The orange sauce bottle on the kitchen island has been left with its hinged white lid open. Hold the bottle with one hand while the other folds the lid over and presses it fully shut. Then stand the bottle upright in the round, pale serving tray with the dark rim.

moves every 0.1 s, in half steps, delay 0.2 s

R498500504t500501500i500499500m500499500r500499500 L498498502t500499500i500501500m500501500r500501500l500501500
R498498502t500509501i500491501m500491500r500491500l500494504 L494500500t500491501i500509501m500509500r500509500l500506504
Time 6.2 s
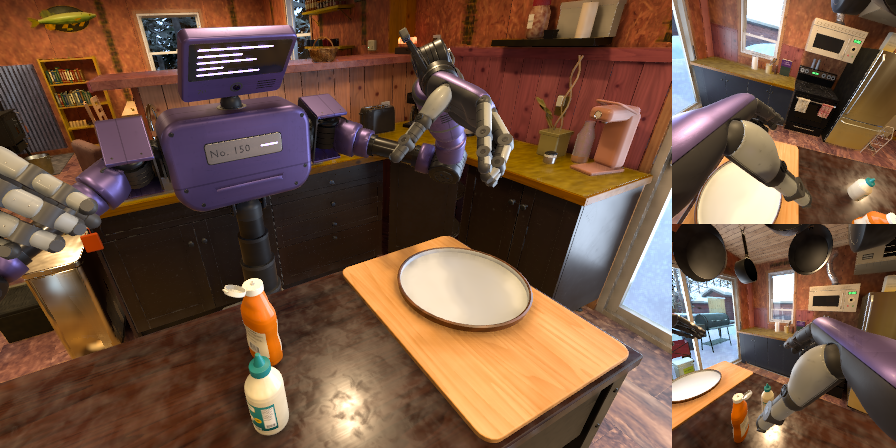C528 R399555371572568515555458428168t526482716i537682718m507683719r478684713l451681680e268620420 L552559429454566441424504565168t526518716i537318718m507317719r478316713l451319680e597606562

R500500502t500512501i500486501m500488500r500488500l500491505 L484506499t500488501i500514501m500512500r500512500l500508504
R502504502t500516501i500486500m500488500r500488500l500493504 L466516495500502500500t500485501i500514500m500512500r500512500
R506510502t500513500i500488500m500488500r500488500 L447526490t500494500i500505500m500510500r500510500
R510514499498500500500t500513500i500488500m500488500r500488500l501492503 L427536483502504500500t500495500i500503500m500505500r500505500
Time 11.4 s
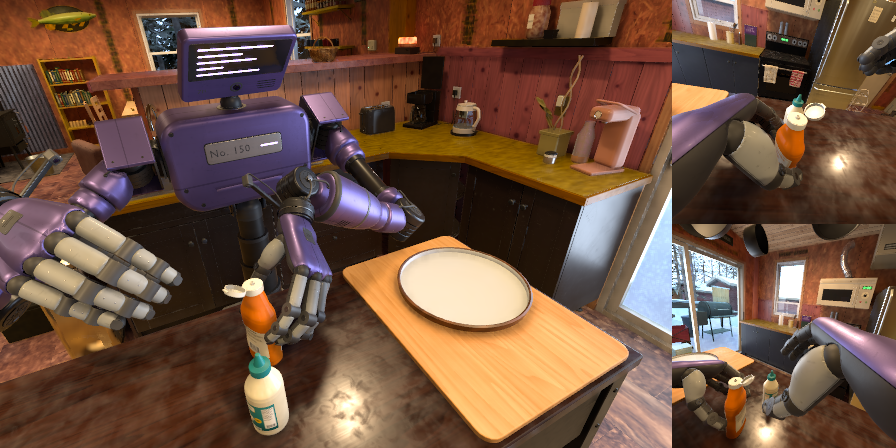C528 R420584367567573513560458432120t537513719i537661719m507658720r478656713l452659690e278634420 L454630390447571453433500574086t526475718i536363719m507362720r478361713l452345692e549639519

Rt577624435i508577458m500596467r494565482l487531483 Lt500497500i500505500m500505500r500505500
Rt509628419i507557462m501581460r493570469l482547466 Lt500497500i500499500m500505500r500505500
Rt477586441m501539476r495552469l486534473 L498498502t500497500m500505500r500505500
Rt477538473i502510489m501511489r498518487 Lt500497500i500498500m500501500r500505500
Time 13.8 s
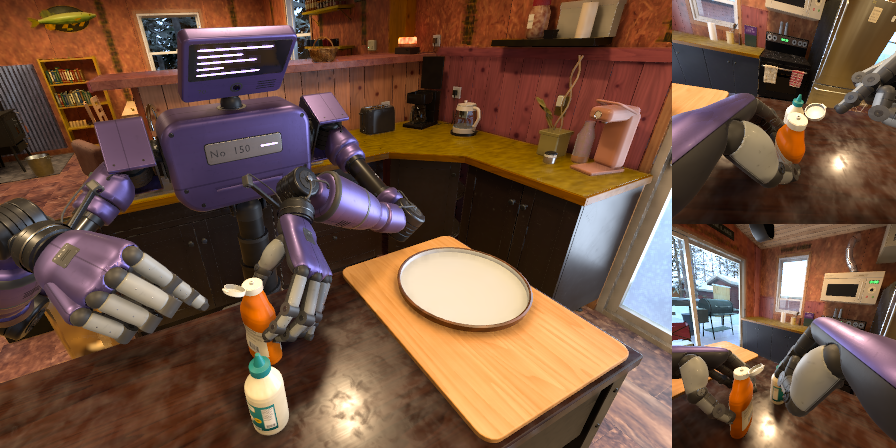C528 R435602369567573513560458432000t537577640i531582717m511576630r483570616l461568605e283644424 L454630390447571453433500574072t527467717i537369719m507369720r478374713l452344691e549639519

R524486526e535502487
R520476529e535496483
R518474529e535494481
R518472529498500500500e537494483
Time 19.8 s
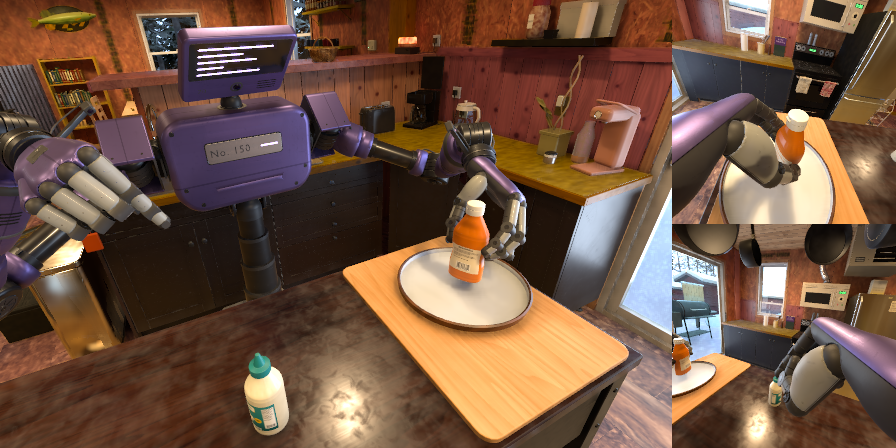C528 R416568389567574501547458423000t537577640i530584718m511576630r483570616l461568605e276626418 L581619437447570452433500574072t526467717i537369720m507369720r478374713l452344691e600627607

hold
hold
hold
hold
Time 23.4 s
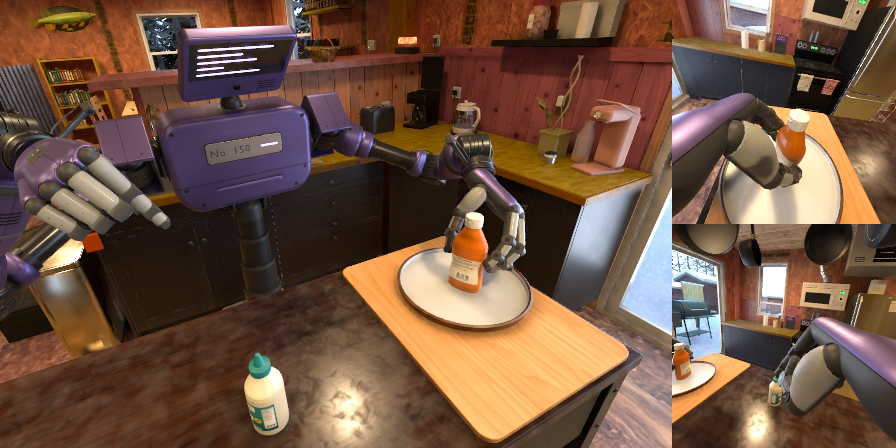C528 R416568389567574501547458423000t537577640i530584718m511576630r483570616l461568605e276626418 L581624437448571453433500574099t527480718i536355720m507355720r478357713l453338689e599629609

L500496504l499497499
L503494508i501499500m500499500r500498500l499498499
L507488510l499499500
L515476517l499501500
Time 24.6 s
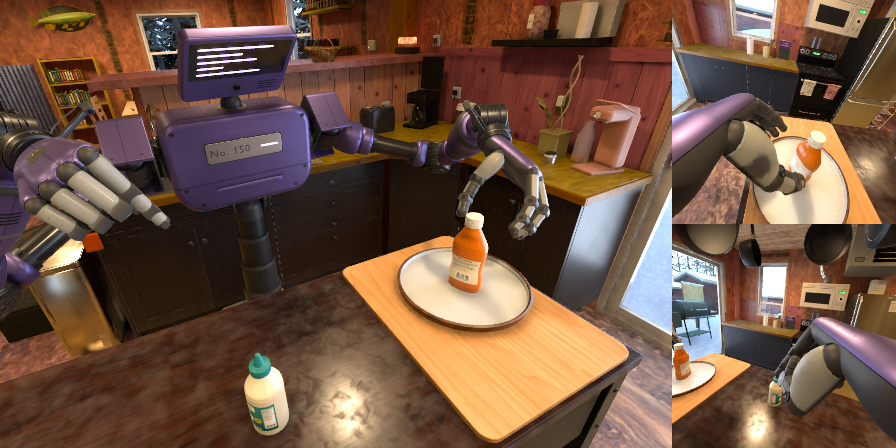C528 R416568389568574501547458423000t537577640i530584718m511576630r483570616l461568605e276626418 L598601453447571453433500574115t527489718i537348719m507348719r478347713l452343691e603617618

L517474519
L509488509
hold
L500496504
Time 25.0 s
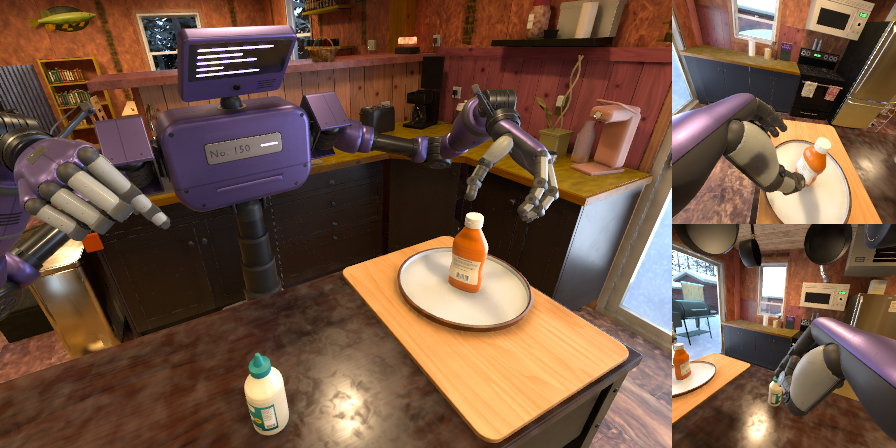C528 R416568389567574501547458423000t537577640i530584718m511576630r483570616l461568605e276626418 L601597456447571453433500574115t527489718i537348719m507348719r478347713l452344691e604614619

hold
hold
hold
hold
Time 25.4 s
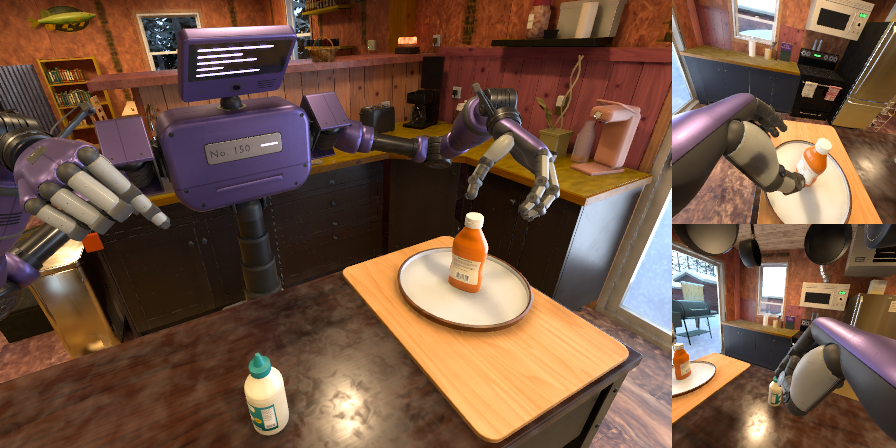C528 R416568389567574501547458423000t537577640i530584718m511576630r483570616l461568605e276626418 L601596456447571453433500574115t527489718i537348719m507348719r478347713l452344691e604613619

L498500502
hold
hold
L500498504
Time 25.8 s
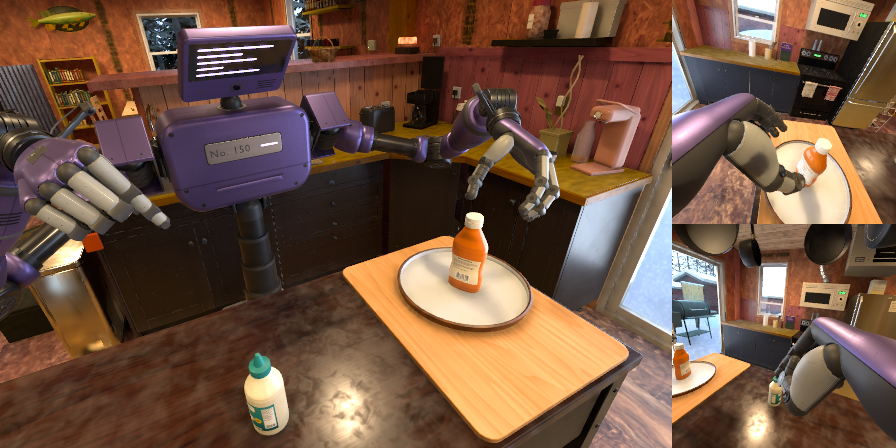C528 R416568389567574501547458423000t537577640i530584718m511576630r483570616l461568605e276626418 L601597456447571453433500574115t527489718i537348719m507348719r478347713l452344691e604614619

hold
hold
hold
hold
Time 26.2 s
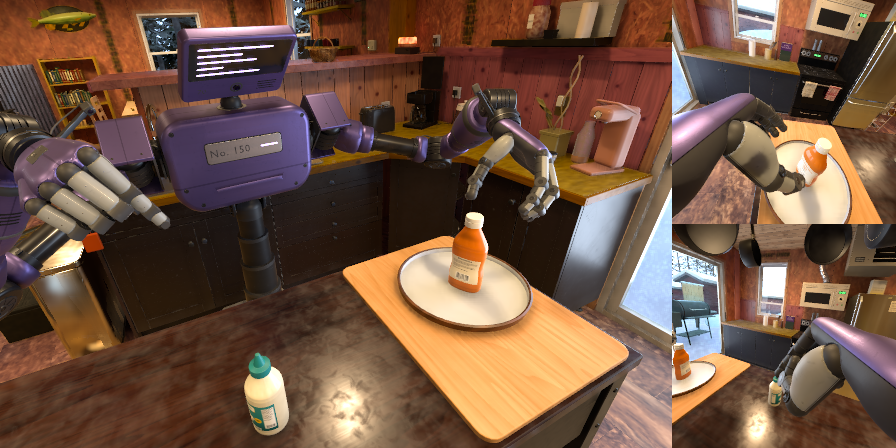C528 R416568389567574501547458423000t537577640i530584718m511576630r483570616l461568605e276626418 L601597456447571453433500574115t527489718i537348719m507348719r478347713l452344691e604614619

hold
hold
hold
hold
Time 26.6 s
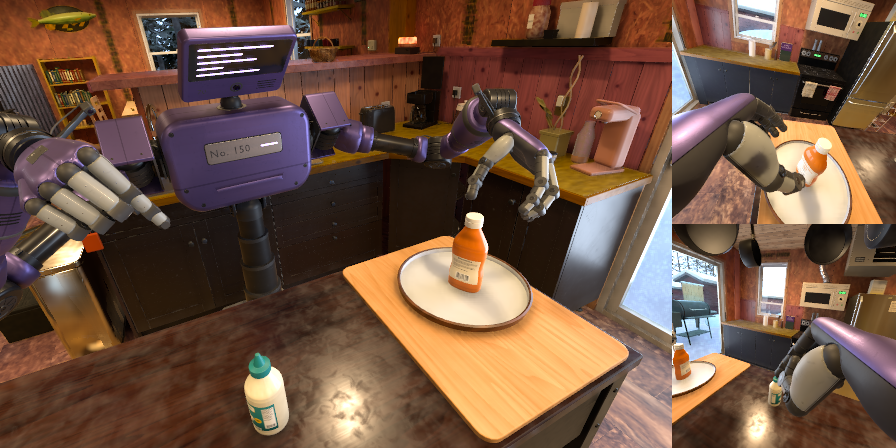C528 R416568389567574501547458423000t537577640i530584718m511576630r483570616l461568605e276626418 L601597456447571453433500574115t527489718i537348719m507348719r478347713l452344691e604614619

hold
hold
hold
hold
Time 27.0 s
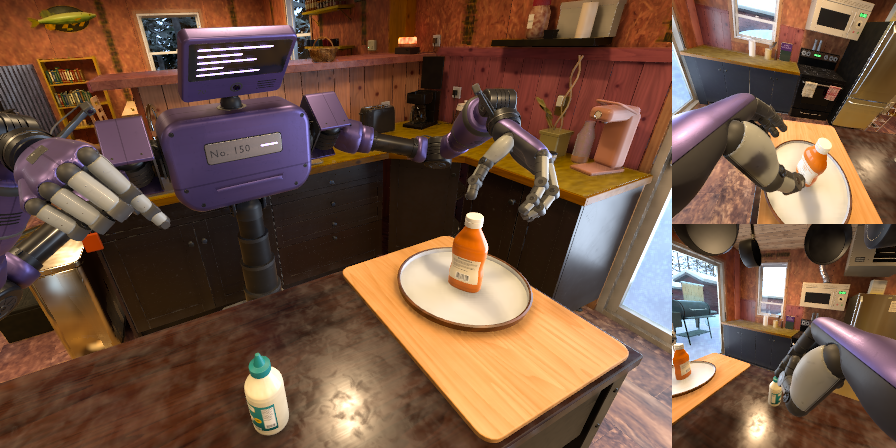C528 R416568389567574501547458423000t537577640i530584718m511576630r483570616l461568605e276626418 L601597456447571453433500574115t527489718i537348719m507348719r478347713l452344691e604614619

hold
hold
hold
hold
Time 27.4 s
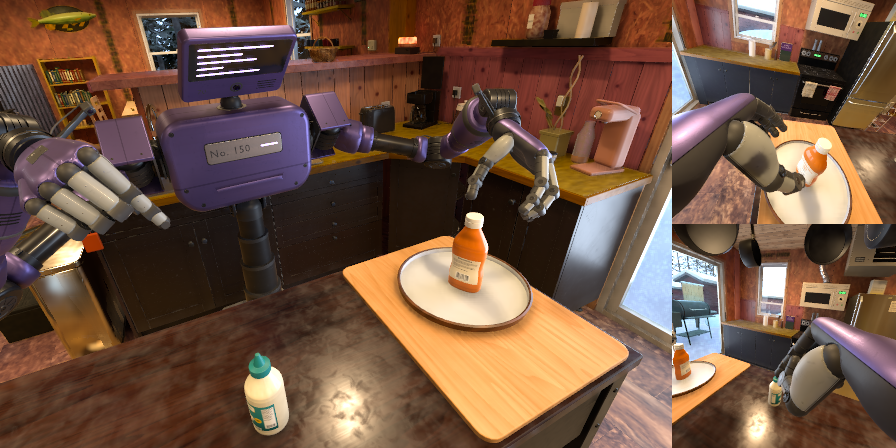C528 R416568389567574501547458423000t537577640i530584718m511576630r483570616l461568605e276626418 L601597456447571453433500574115t527489718i537348719m507348719r478347713l452344691e604614619

done
